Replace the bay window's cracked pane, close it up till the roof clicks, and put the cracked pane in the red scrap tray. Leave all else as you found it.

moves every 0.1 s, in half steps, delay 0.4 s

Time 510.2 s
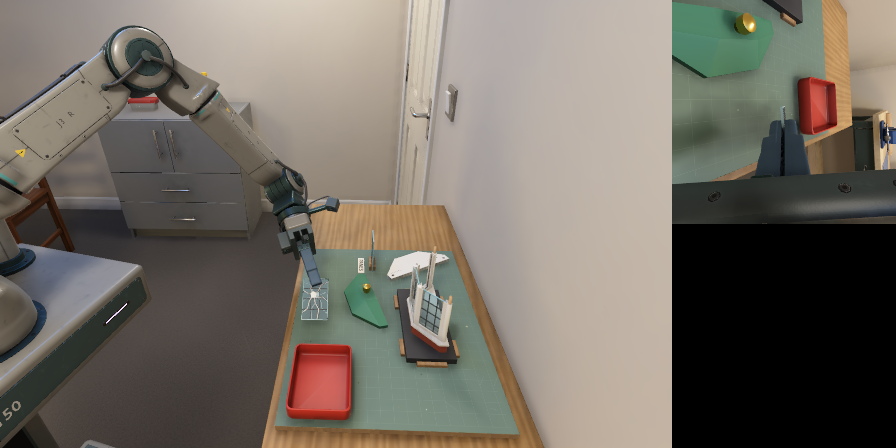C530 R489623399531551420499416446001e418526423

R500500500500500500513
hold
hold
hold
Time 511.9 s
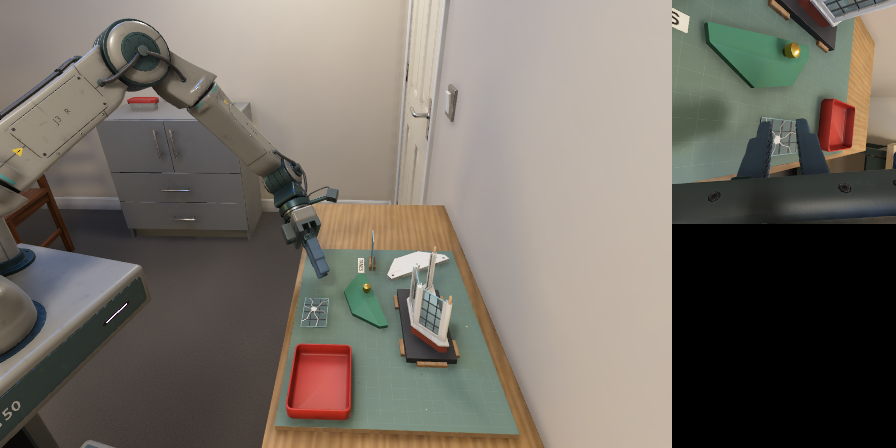C530 R492623408539561431516422440022e418522421

R524488518517470515500
R524488518517470515500
R524490518517470515500
R524490518518470517500
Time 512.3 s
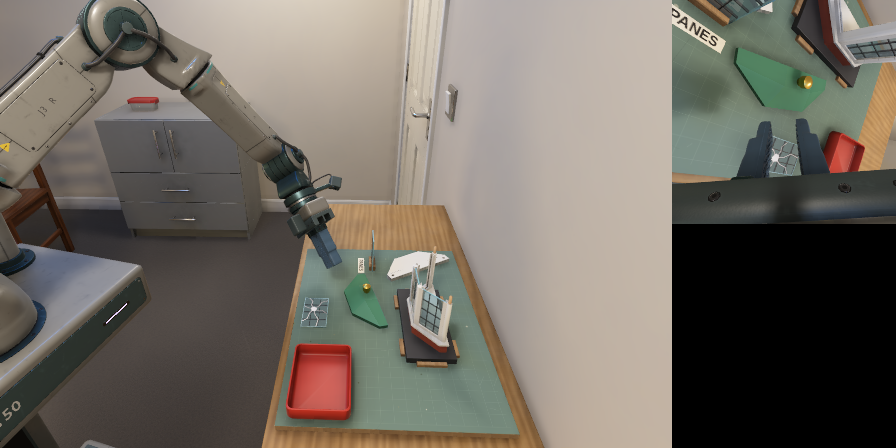C530 R498620412544575452542435437022e419513412

R522490518518472517500
R524488518519472514500
R522490518517470515500
R522490518518470517500
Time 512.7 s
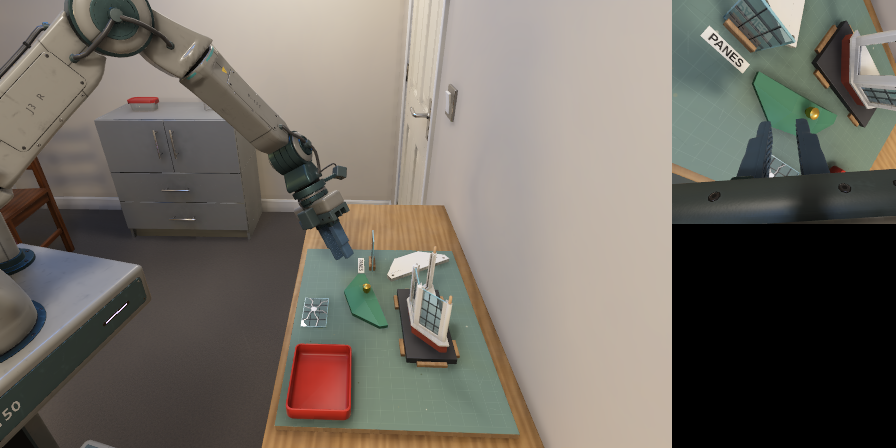C530 R503618417544586472563449441022e423507401

R522492518518470517500
R522490518517470515500
R522490518517470515500
R520490518518470517500
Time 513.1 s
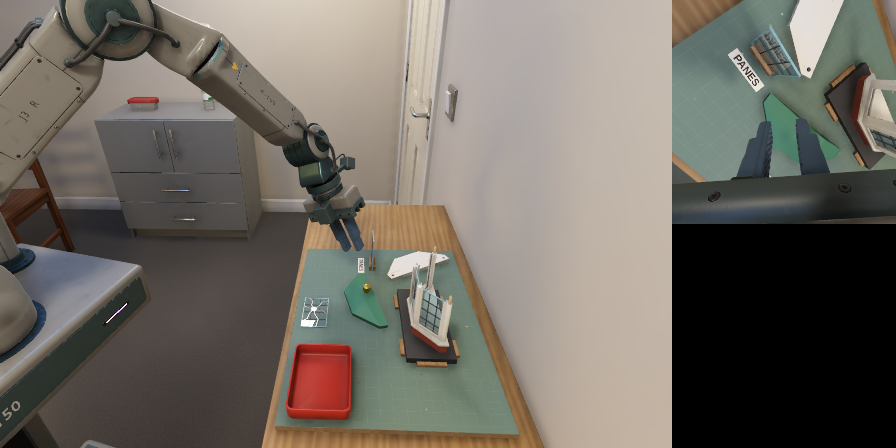C530 R508615421537593493580465451022e430505387

R522490516518470517500
R520490516517470515500
R520492516517472515500
R517492515517474513500
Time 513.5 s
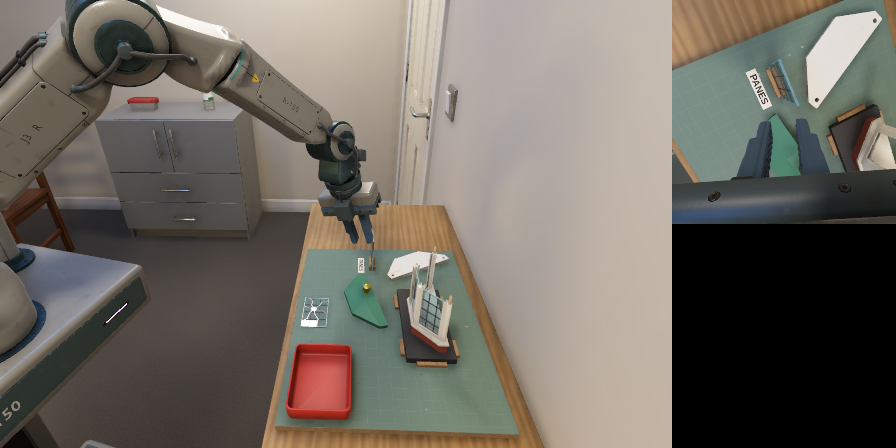C530 R513613426524596512593481467022e439509372

R512494510512480510500
R507496507507486507500
hold
hold
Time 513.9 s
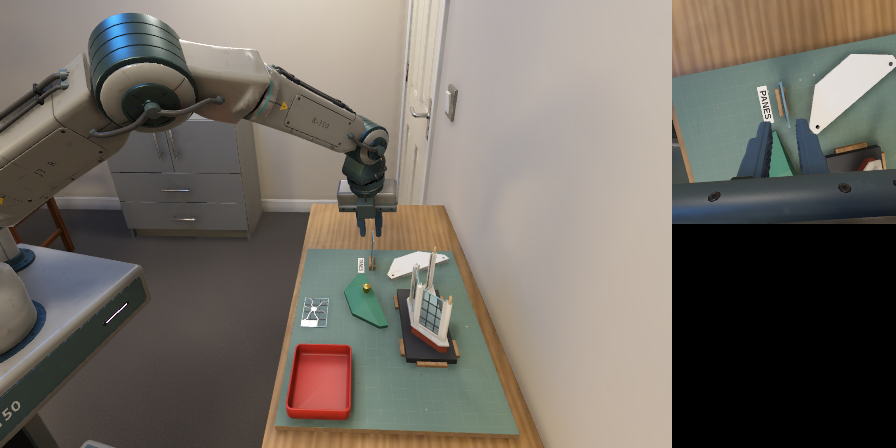C530 R516611429510596527599494485022e448519361

hold
R500504508
R499510515502500502500
R498522519
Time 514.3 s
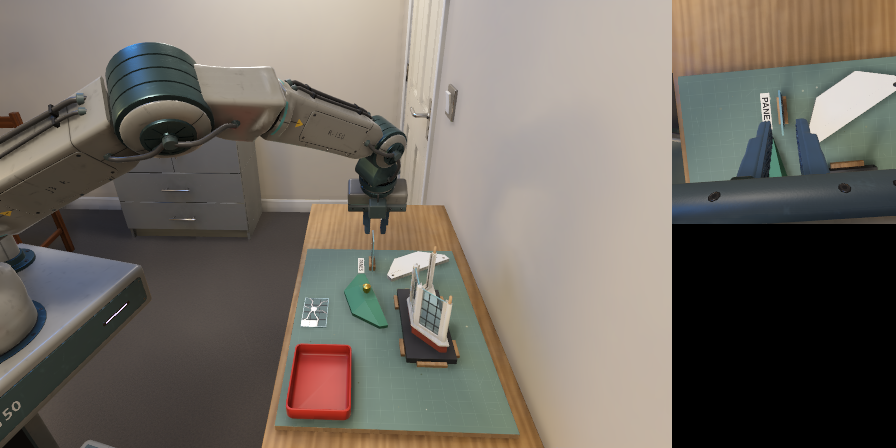C530 R519610431502594534600500495022e452526359

R497528517500498502500
R498530511
R501528504
R500520500
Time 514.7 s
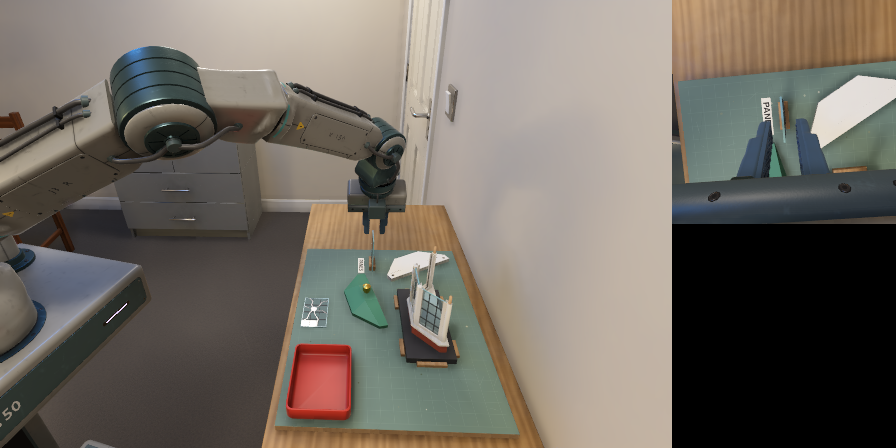C530 R518612433501594534600500495022e453527360

R500512500
R500506500
hold
R500500498500500500478
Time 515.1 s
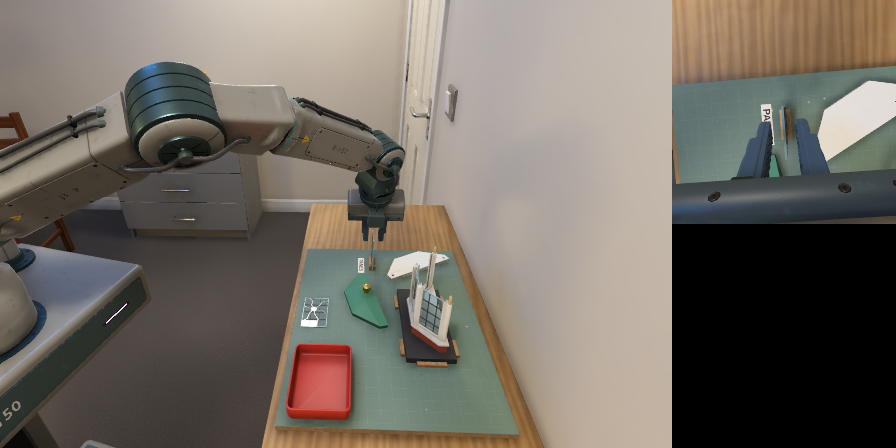C530 R518618435500594534600501496022e455531362

hold
R500500500
hold
R500498500
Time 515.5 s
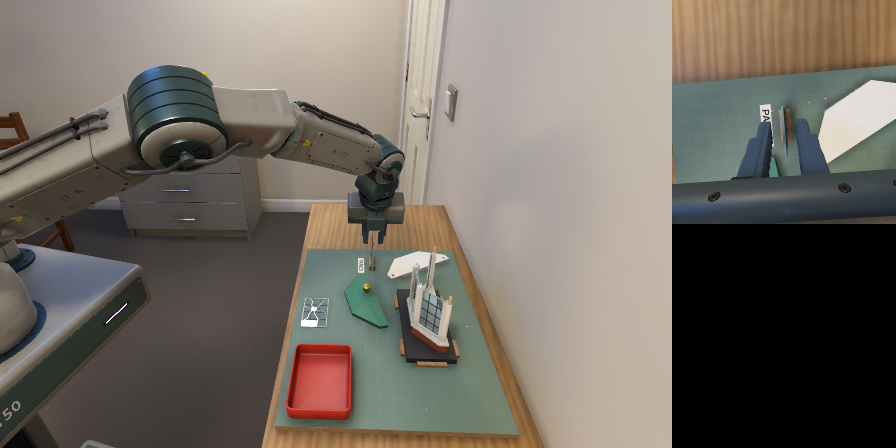C530 R518619435500594534600501496022e455532362

R500494500
R500484500
R502468498500506500500
R503450493498512500500
R509434484496520501500
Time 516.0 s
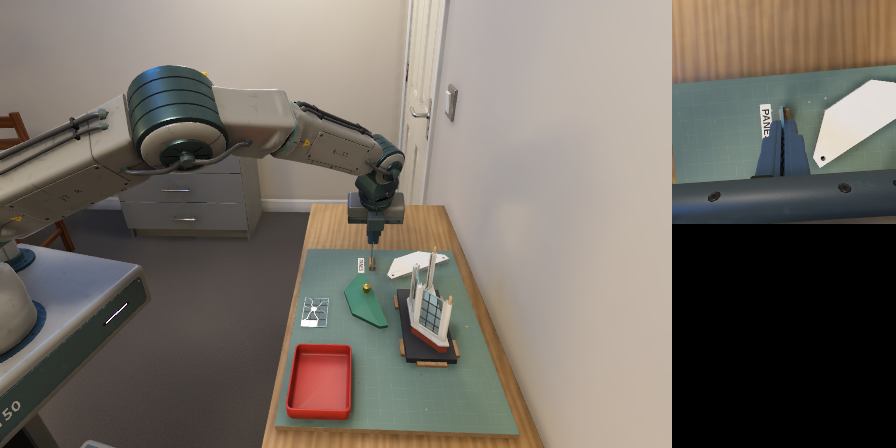C530 R518619435500594534600501496001e455532362

R516426476496528503500
R524426465496534503500
R527432454495536503500
R534438446495536503500
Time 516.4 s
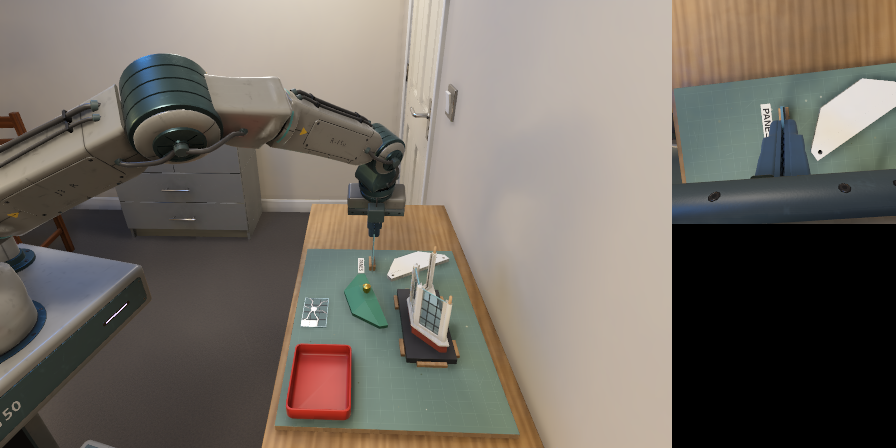C530 R519613434502594534600501492001e453528362

R539444441495536503500
R542452434495536503500
R541460431494536501500
R543472430494536501500
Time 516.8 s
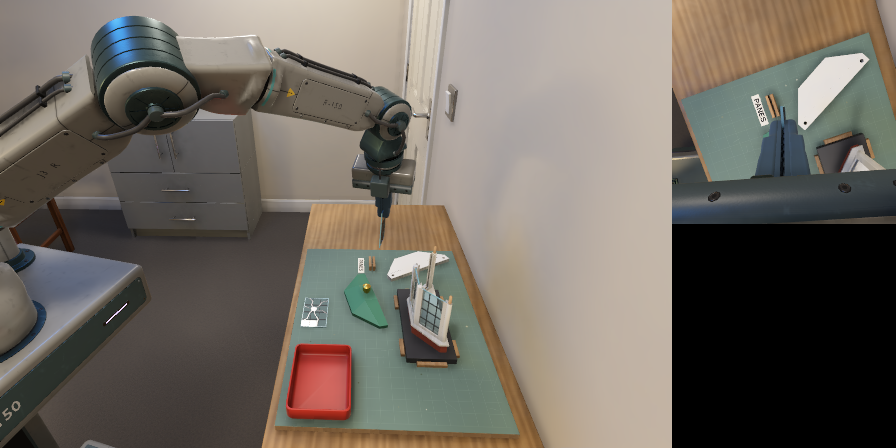C530 R523597427507595529595502468001e448519362

R542486433494534501500
R534504446496528503500
R523516461496520501500
R512520479498510500500
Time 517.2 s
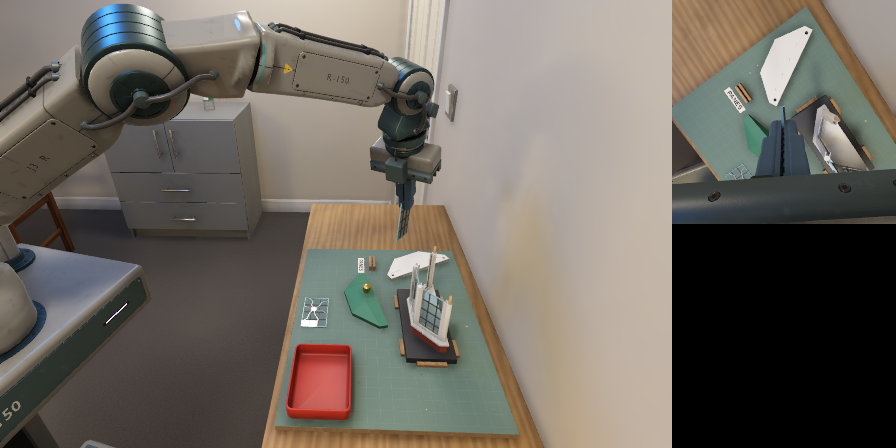C530 R531587415512596523585502447001e447517361

R503514493
R500506500
hold
hold
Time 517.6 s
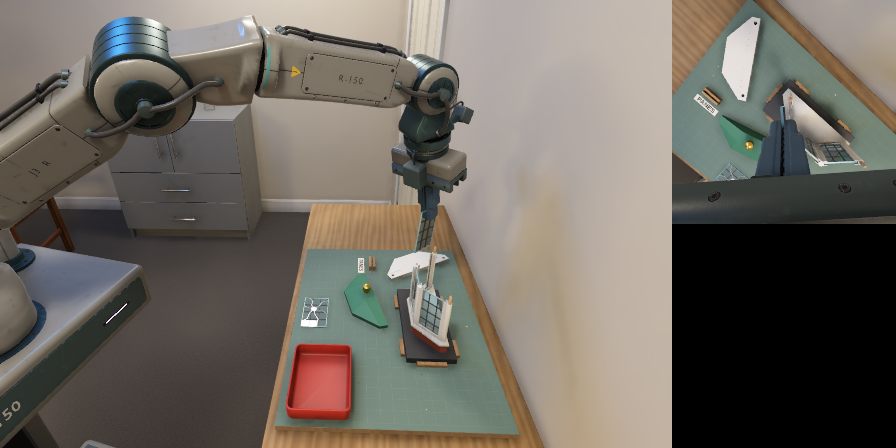C530 R539586403515597517570502429001e449520360

R500500500
hold
R500502500500502500500
R502506502
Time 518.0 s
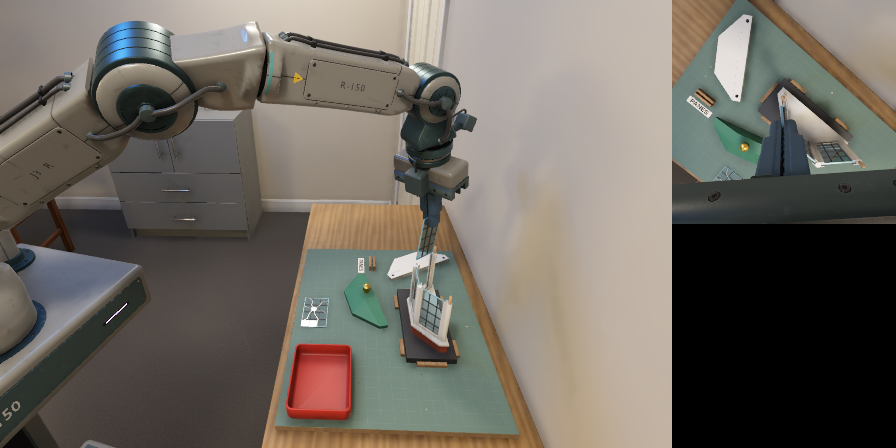C530 R540588401516597516568501427001e449521360

R502510502
R502512502
R503508504
R503506504502500498500
R502506500503500495500
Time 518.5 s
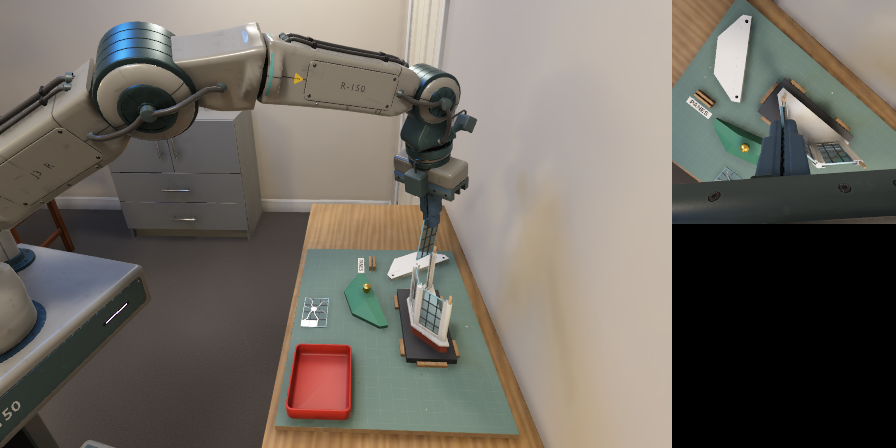C530 R540589401516597516567501426001e450521360

R500506498505500495500e496492478
R497508496507500493500
R497510496509500492500
R495508497507500493500
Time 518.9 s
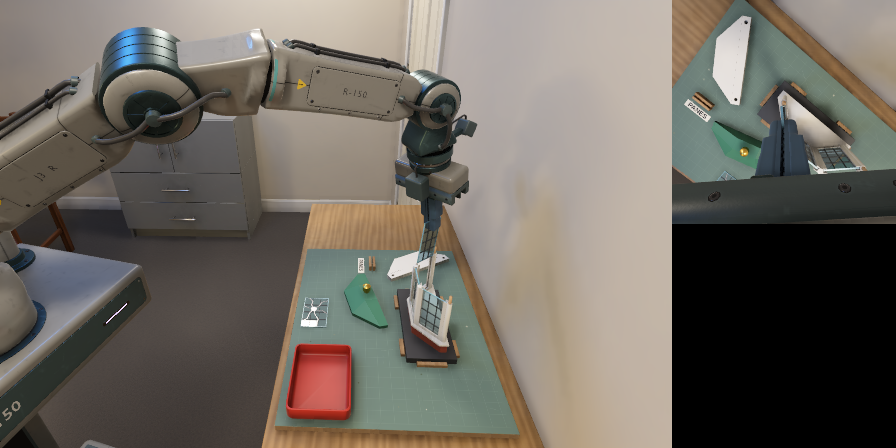C530 R541591402516597516567501426001e450522360

R497506496503500495500
R498502498502500498500
hold
hold
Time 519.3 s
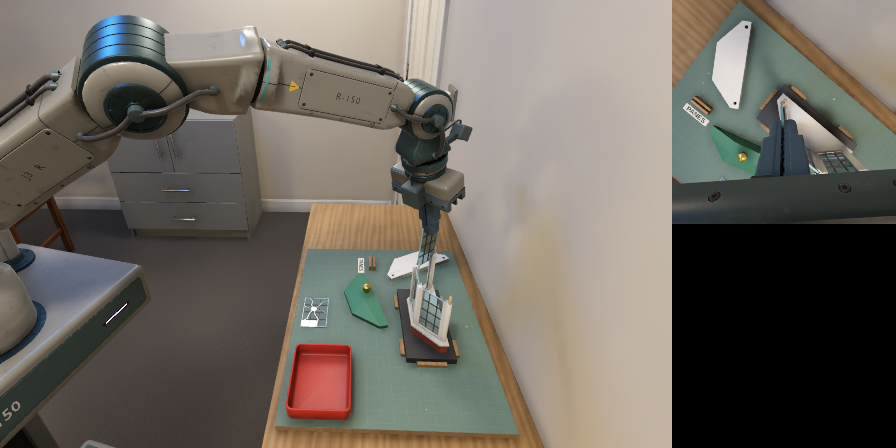C530 R541592401520596520567501426001e448519355

hold
R500514500
R500530498
R500550498502500498500
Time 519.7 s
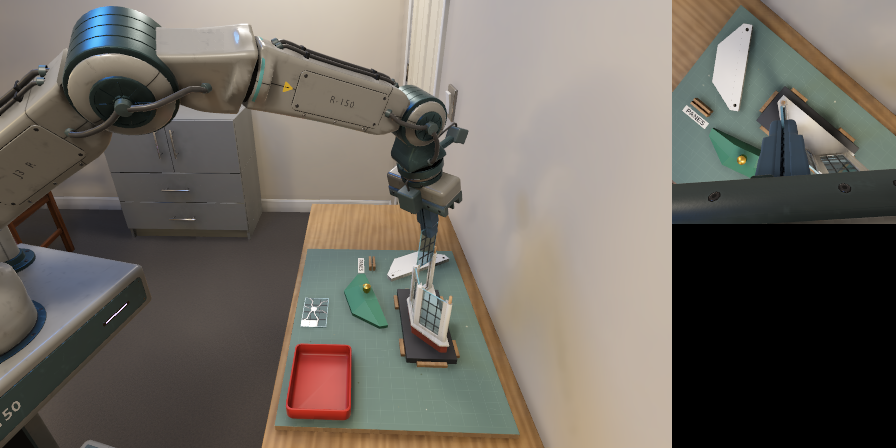C530 R540593401523595522567501426001e447517354

R498562498
R498566498
R500554500500500500500
R500530500
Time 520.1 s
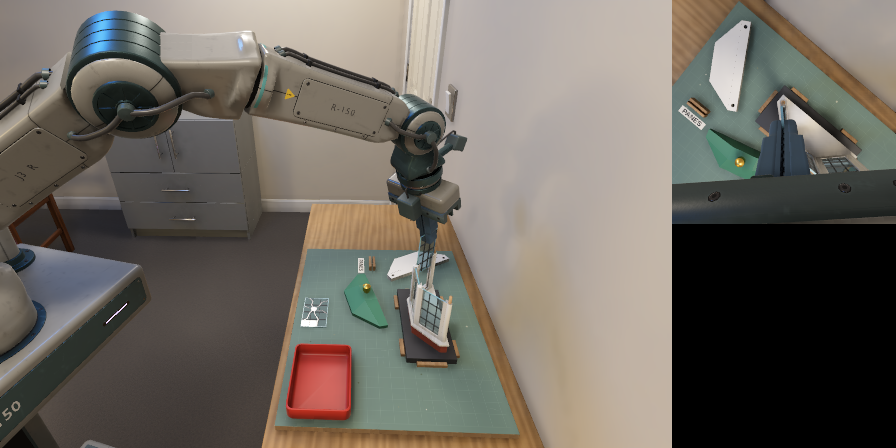C530 R540598400523595523567501426001e448518353

R500514500
hold
hold
R500500500500500500514
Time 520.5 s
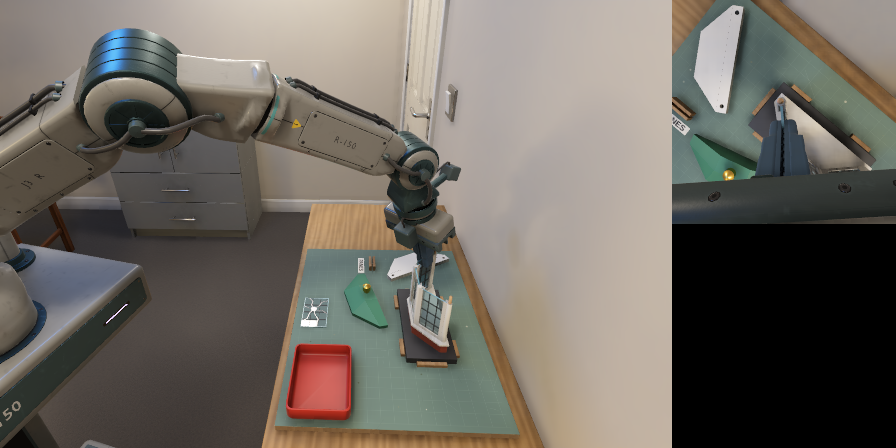C530 R540610400524594523567501426001e450522353

hold
hold
hold
R500498500
R500488500
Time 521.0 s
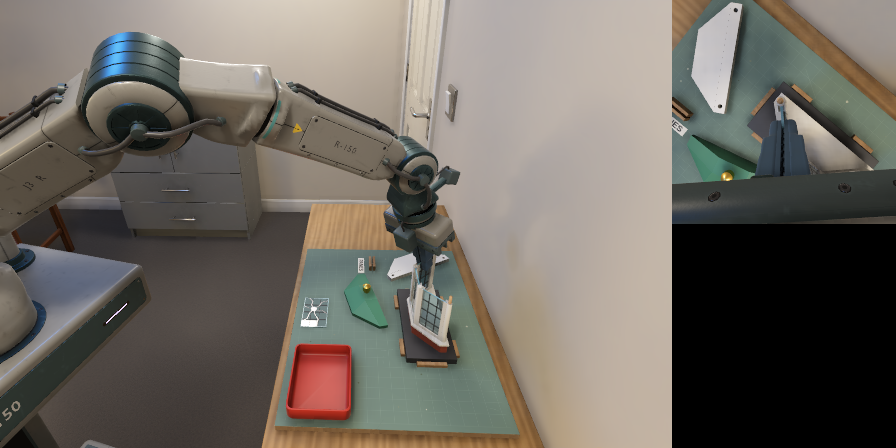C530 R540611400524594523567501426001e451523353

R498472502
R498450511500504500500
R498438523500508500500
R500446549500510500500
R500466571498514502540
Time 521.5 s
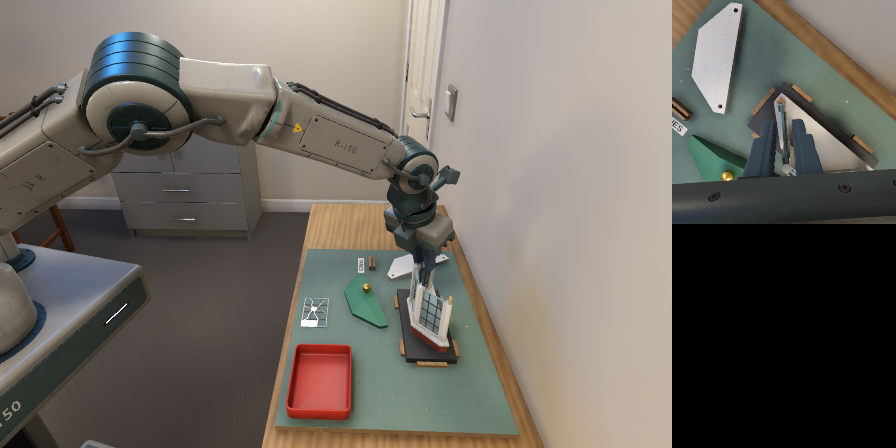C530 R540610400524594523567501426015e451522353

R501502586498514502540
R500536590498514500540
R500562580498514500528
R500576569500514500500
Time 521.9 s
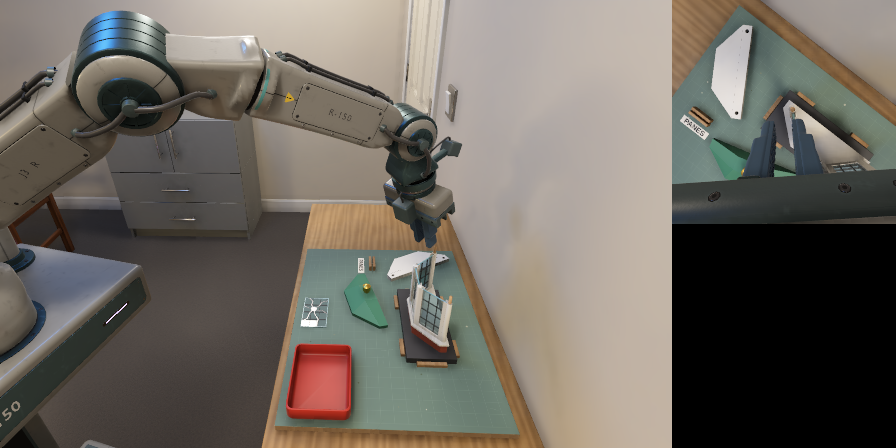C530 R540600404525594522564501423015e448518357

R500586551500514500500
R501586535500514502500
R500566520500510500500
R500544510500506500500
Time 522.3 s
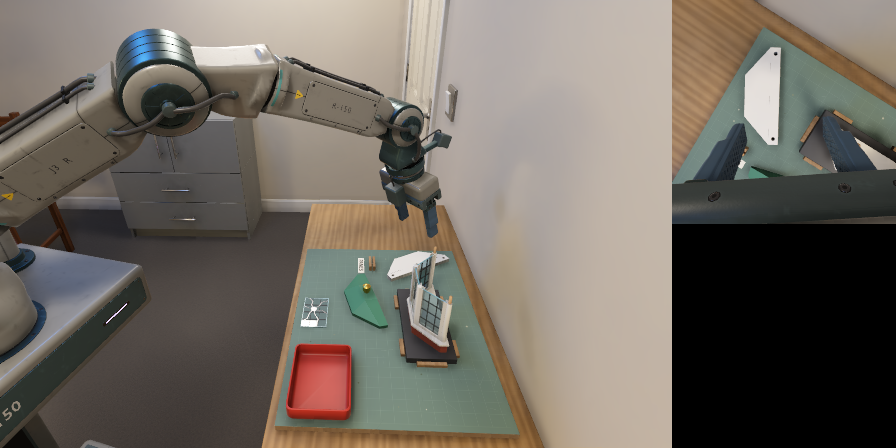C530 R539604424526595518555500416076e450524372

R499520504
hold
R500500498
hold
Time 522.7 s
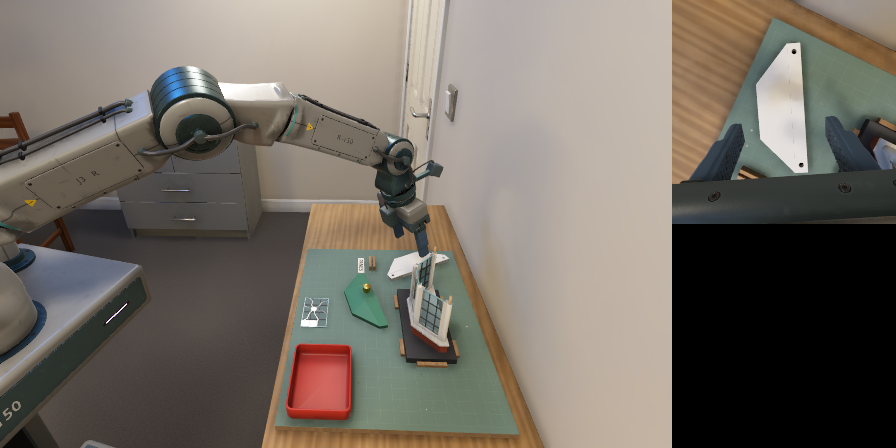C530 R539622433527595515546501411076e453535381

hold
hold
R507510503
R514522507
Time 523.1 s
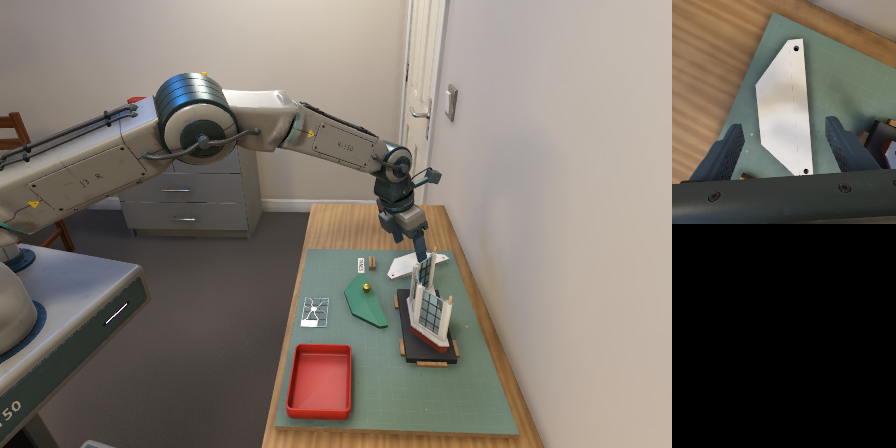C530 R539625433527595515545501411076e453537382

R516538511
R514544509
R509536506
R505522503500500500500
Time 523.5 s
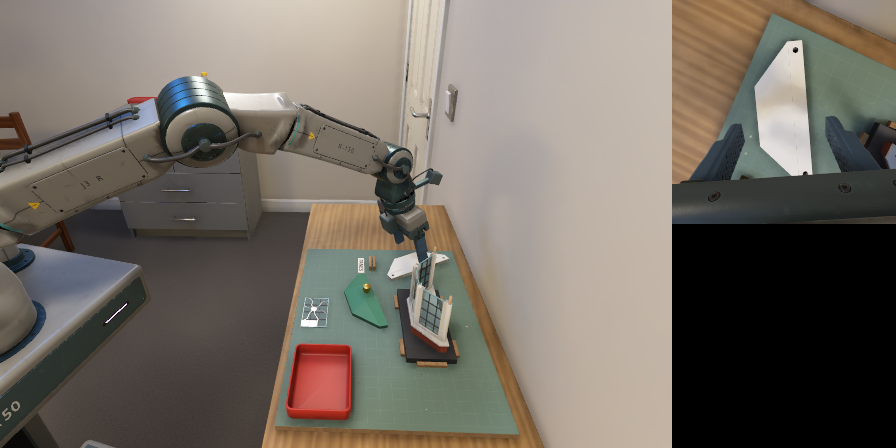C530 R540626433527595515545501411076e453538382

R500510500
hold
hold
R500498498500500500460
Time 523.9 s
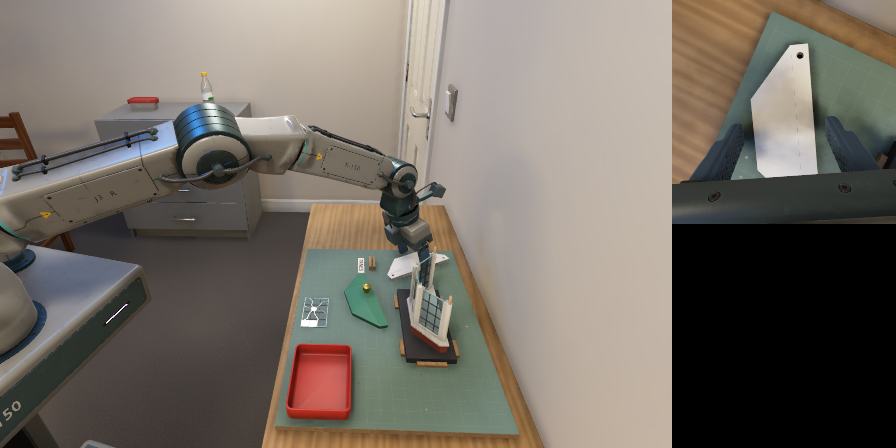C530 R543634435527595515546501411076e455547385

R500500500500500500460
R500500500500500500460
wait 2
R500498500500500500490
R500498500500500500490
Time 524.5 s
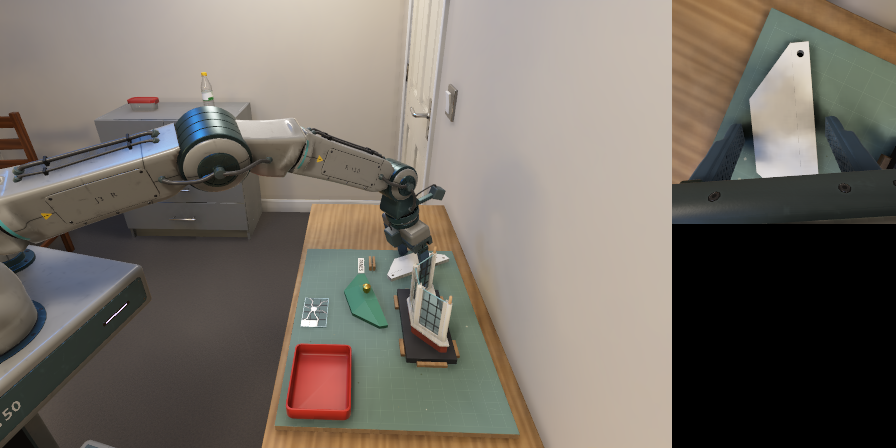C530 R543635435527595515546501411076e456549385

R500490500500498500490
R500476498500494500500
R499452496500486500500
R498432492500478500500
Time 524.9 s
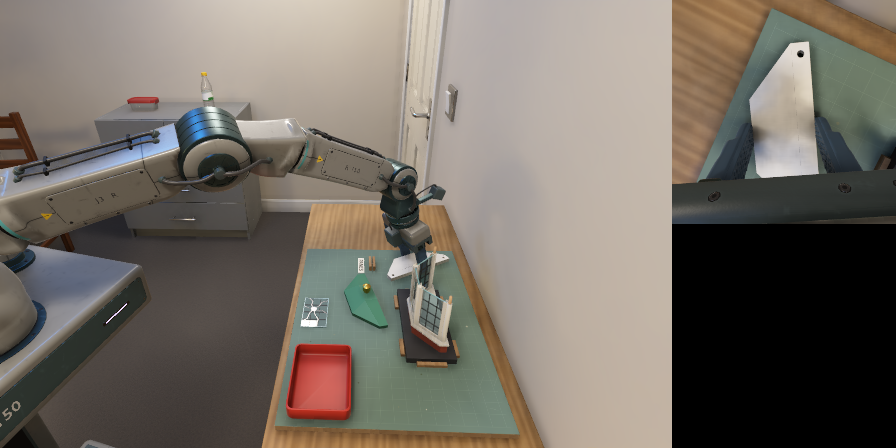C530 R543635435527595515546501411056e456549385

R497420486500472500500
R496416480500466500500
R496416470500464500500
R496418460500464502500
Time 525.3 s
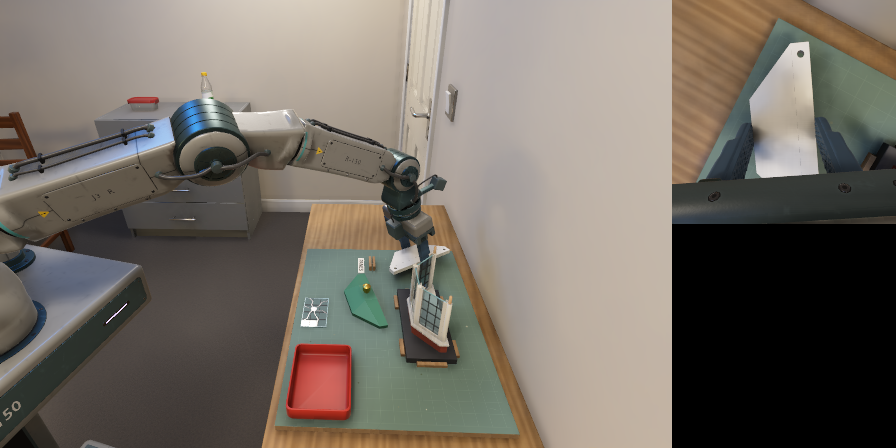C530 R543628435526595517552501415056e455546383

R494426450500464502500
R494434440500464500500
R494444430500464500500
R493454424500464500500
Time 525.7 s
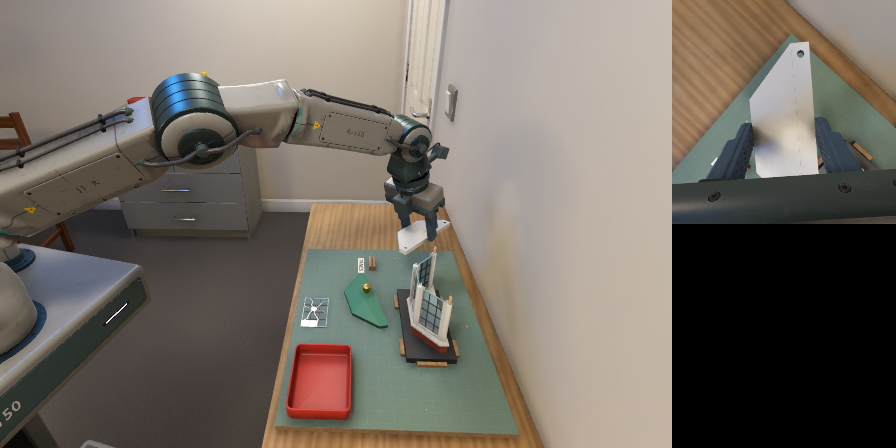C530 R542609430521595523572501431056e455536376

R492466420500464500500
R491478416500464500500e499496435
R493494414498464500500
R493512416498466502500
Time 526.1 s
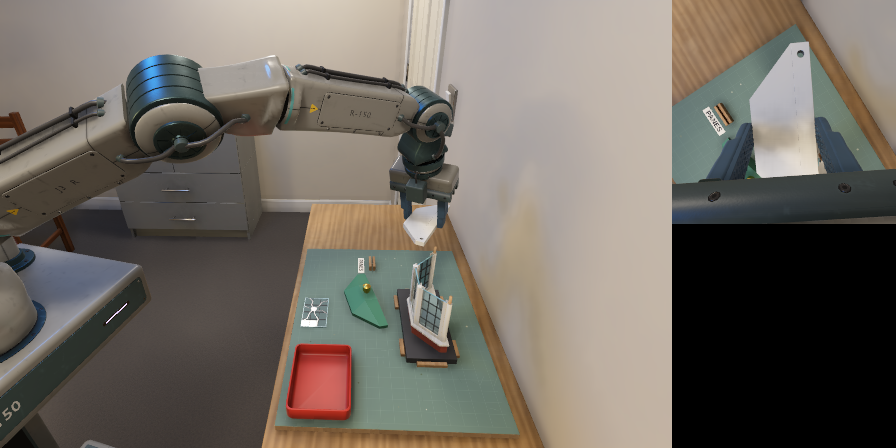C530 R541596416514595528588501453056e454529364

R492530432500468502500
R494540450500474500500
R496534472500482500500
R498522488
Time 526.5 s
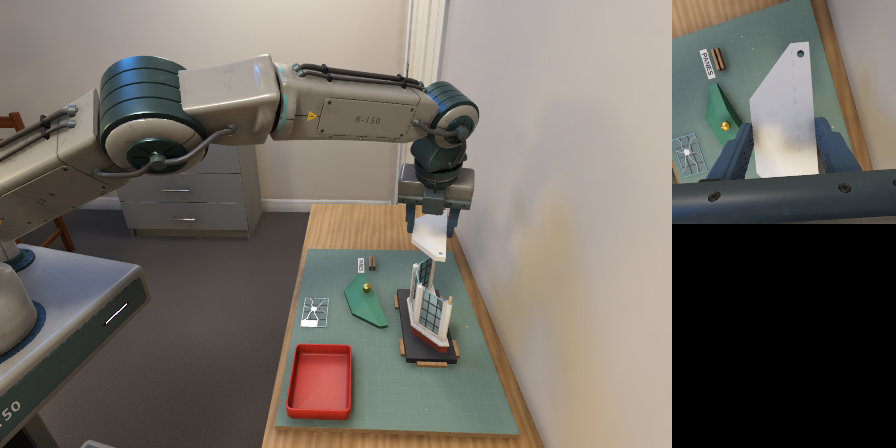C530 R540592398506595530598501478056e453528351

R500510498500498500500
hold
R500500500
hold
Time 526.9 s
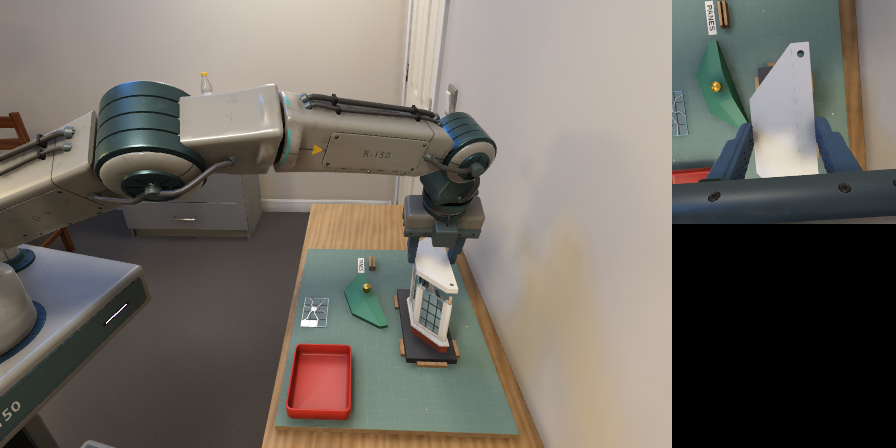C530 R539599389500595532600501495056e455532344

hold
R500500498
R500504498
R500508498
R500512500
R500516500
R500518500
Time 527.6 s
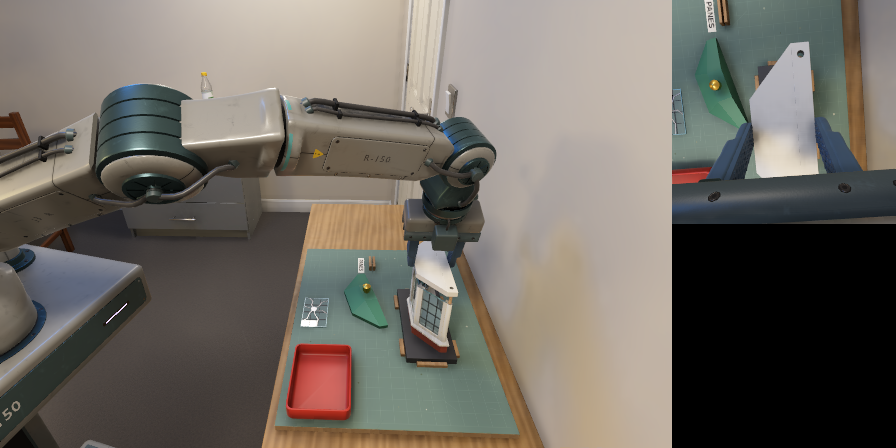C530 R539600389500595532600501496056e455533344

R500518500
R500514500500500500500
hold
hold
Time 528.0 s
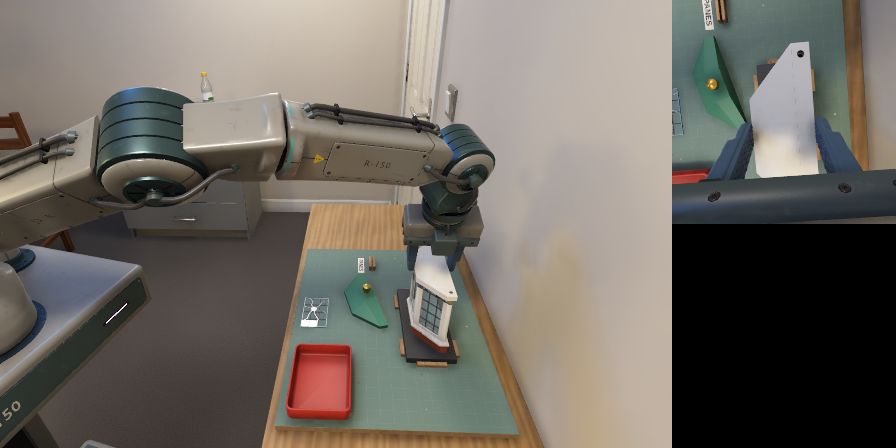C530 R539602389500595532600501496056e455534343

R500500498500500500516
hold
R500500500
hold
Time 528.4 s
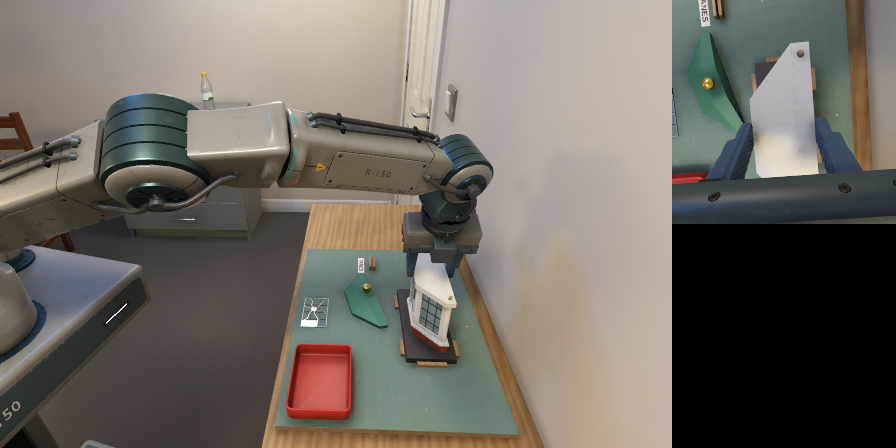C530 R539606389500595532600501496056e456535343

R500498500
R498488500
R496474501500504500500
R487454505502512498500
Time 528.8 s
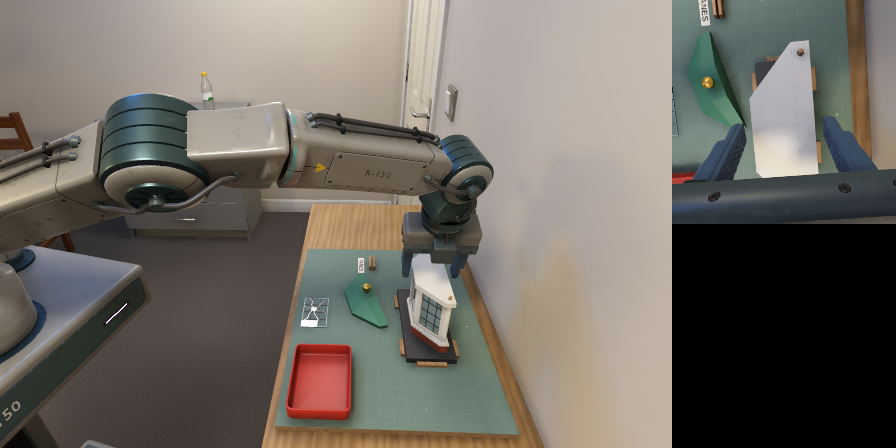C530 R539606388500595532600501496072e456535343

R474440511502520498500
R453446520504524497500
R436468529504528499460
R427502531504530499460
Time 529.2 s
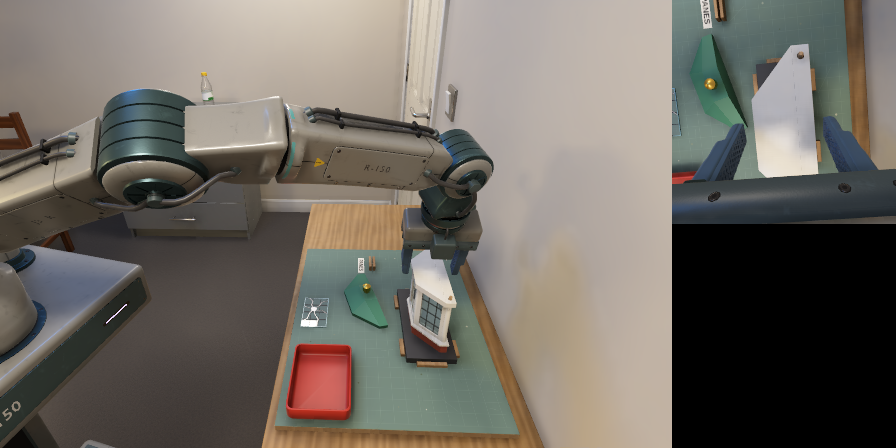C530 R538603389501595532600501495072e455533343

R427532531504530499466
R432556528506530499500
R444570524506530499500
R458578517504530499500
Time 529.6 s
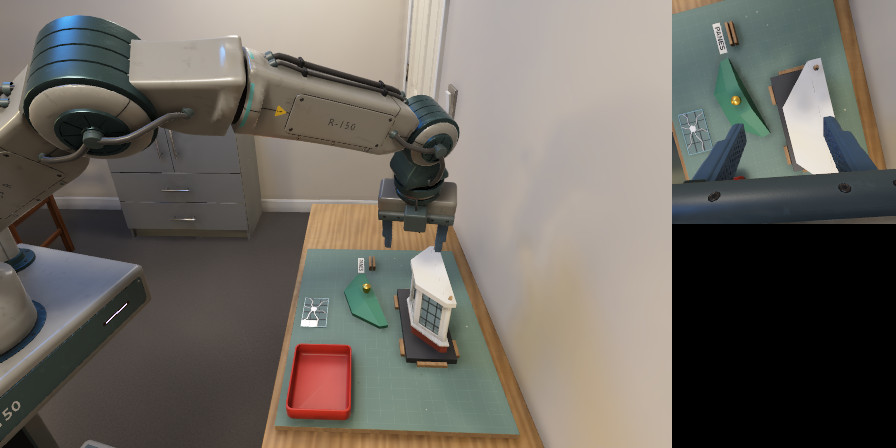C530 R529593393508594533597500477064e446516340

R472578512502526500500
R483564507502520500500
R493542504502512500500
R496520501502506500500
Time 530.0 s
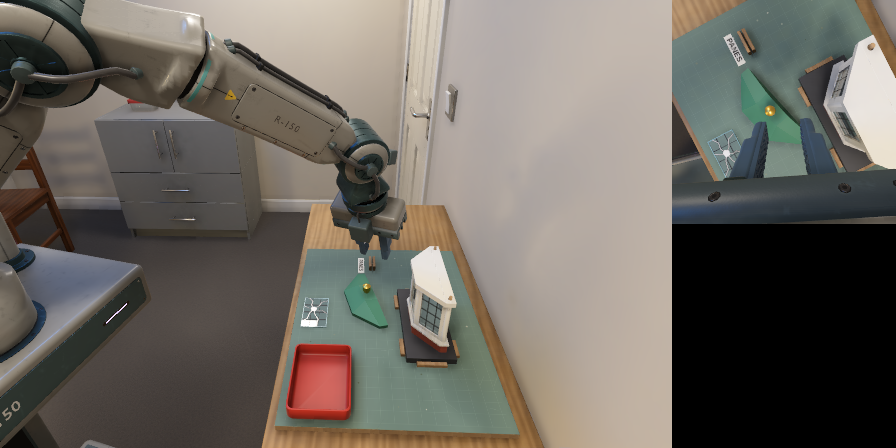C530 R515604398517593533589500455030e438506341

hold
R500500500
hold
hold
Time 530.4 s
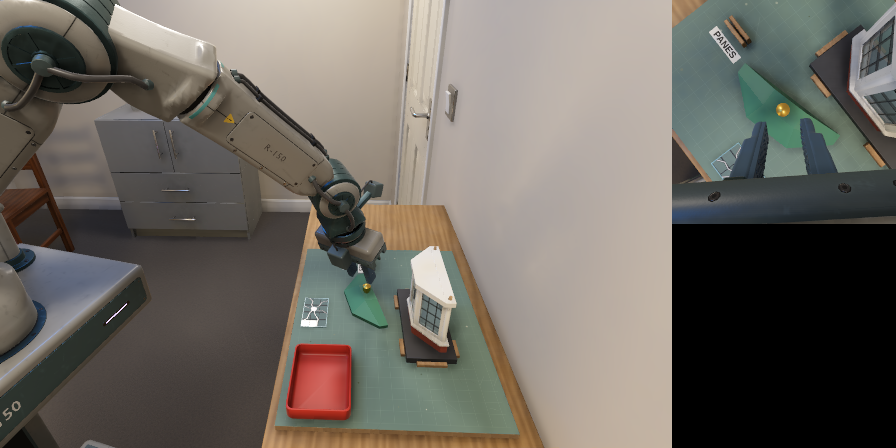C530 R510617400522592531581500442030e439507345

R503504505
R509512513
R514524520
R516532521
R511534512498500498500
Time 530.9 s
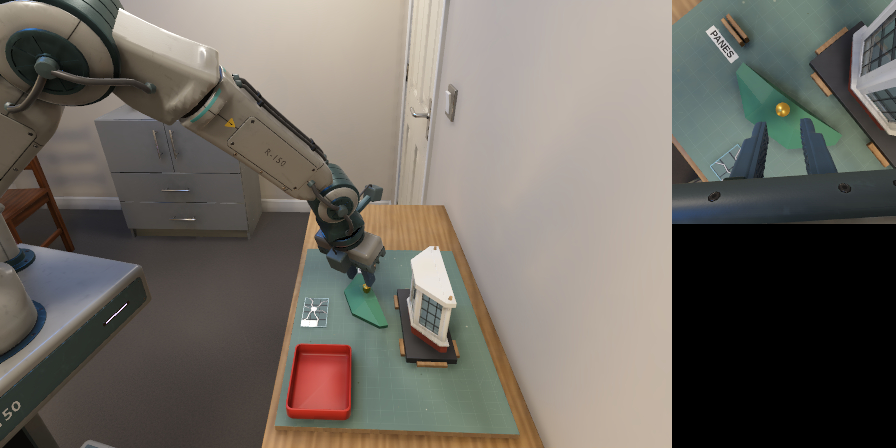C530 R510618400523592531580500440030e440508345

R505530505
R500520502
R500514500
hold
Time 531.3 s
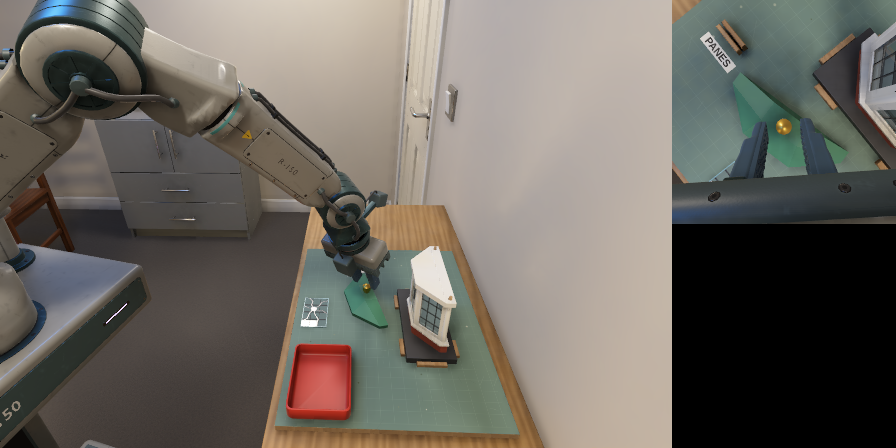C530 R513624404523592531580500441030e443512348

hold
R500500500500500500470
hold
R500500500
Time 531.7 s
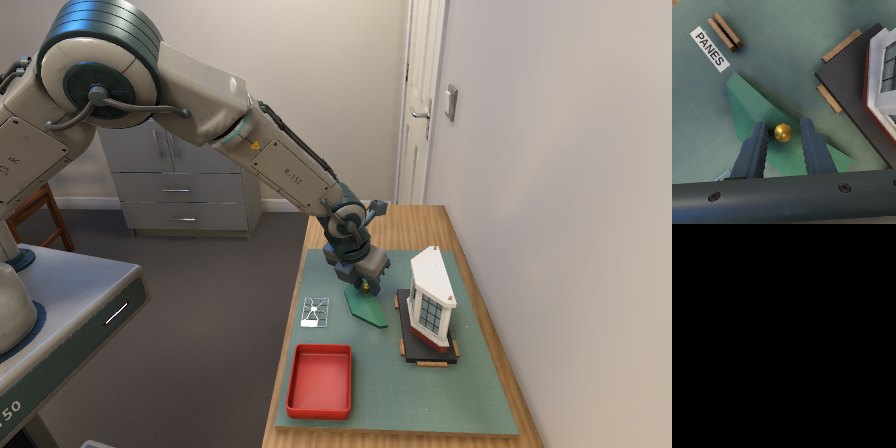C530 R514628404523592530580499440030e445514350

hold
R500498500
R500488500
R500472500500502500500
R502448498500504500500
R505424495500508500500
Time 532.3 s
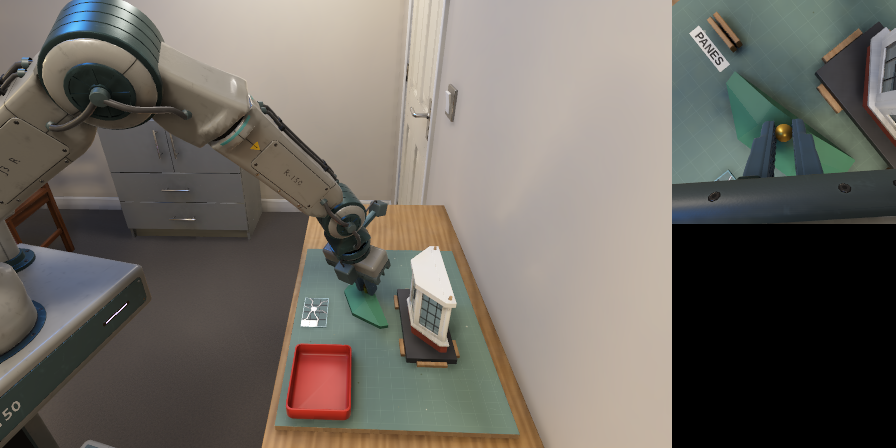C530 R514628404523592530580499440015e446515350

R513406491500510500500
R518400488502510500500
R529400482502512500500
R538406476500512500500
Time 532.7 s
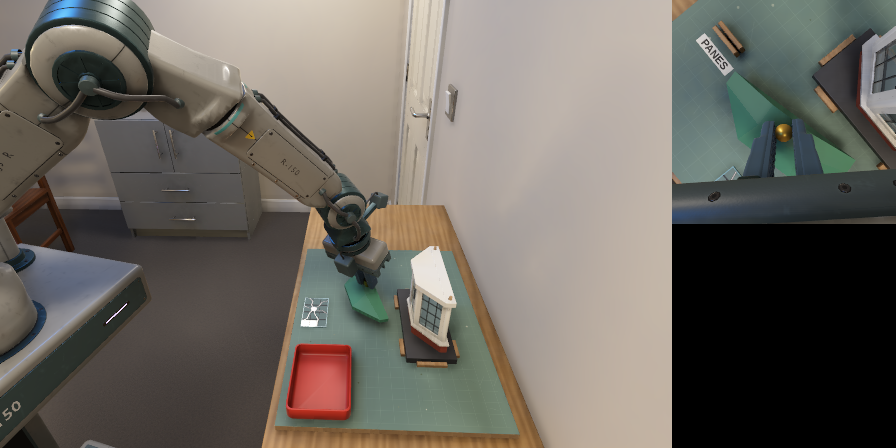C530 R514624404523592530580499440015e443511350

R551416469500512500500
R562432463500512500500
R571458457500512500500
R574486454500512500500
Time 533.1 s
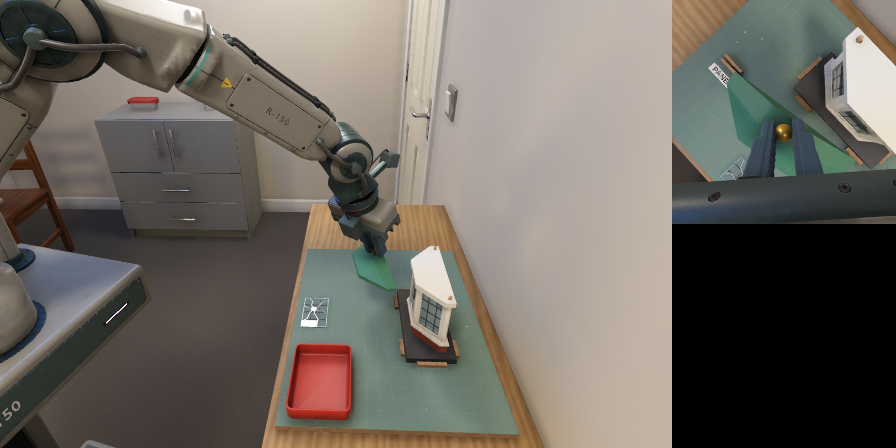C530 R518601402526592529574500433015e435502349

R564516463500510500500
R545536473500508500500
R524534485500506498500
R509522494500504498500
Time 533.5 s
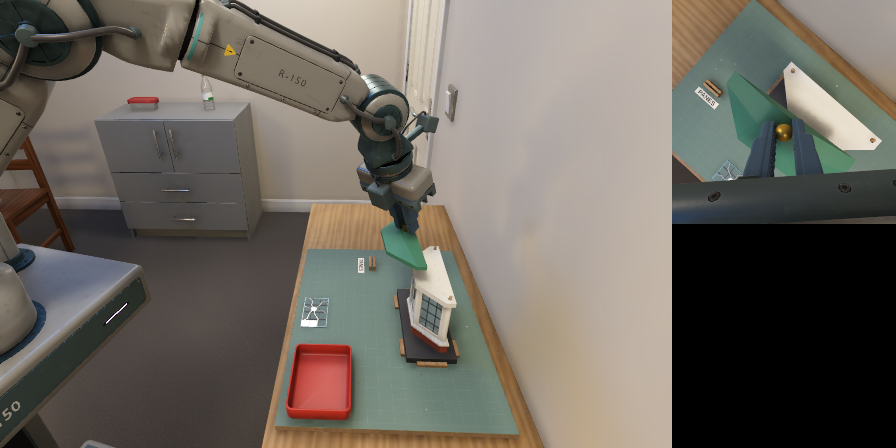C530 R529587395528592526569500427015e437504349

R502510498
hold
hold
hold
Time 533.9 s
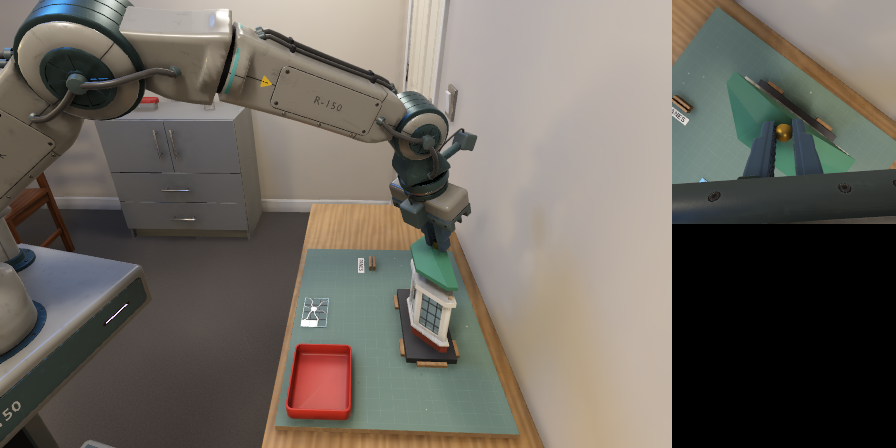C530 R541592388530592524563500423015e443512348

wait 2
R500502498
R500504498
R500510500
R498512500
R498514500
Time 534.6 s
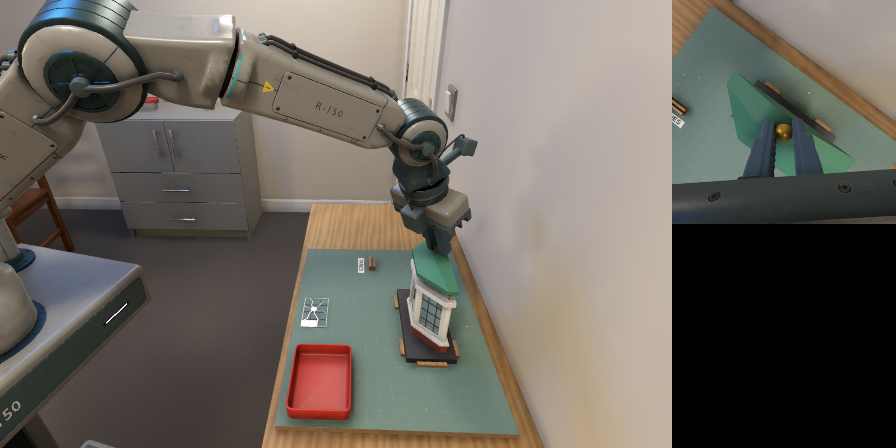C530 R542593388530592524563500422015e444512348

R500516498500500498500
R500520498
R498520500
R498528500
